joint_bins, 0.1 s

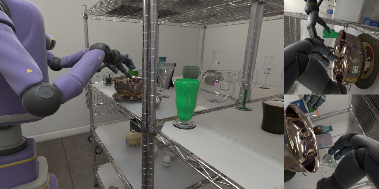R joints 24 34 -25 120 27 -49 -15, 530 -181 541, 68 -2 -73, 51 73 46, 54, tips 17 5 105, 26 75 107, 7 75 107. L joints 45 24 -41 95 -107 53 109, 540 41 523, 59 -33 -74, 18 94 -27, 54, tips 17 -5 106, 26 -75 107, 7 -75 107. Torso joints 466. Camera 166 -955 643, 47 85 -24, 88 -48 1

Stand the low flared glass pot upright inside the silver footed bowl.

130 122 132 117 120 129 133 169 128 128 128 128 128 128 128 128 128 126 131 129 136 126 129 133 166 128 128 128 128 128 128 128 128 128 128
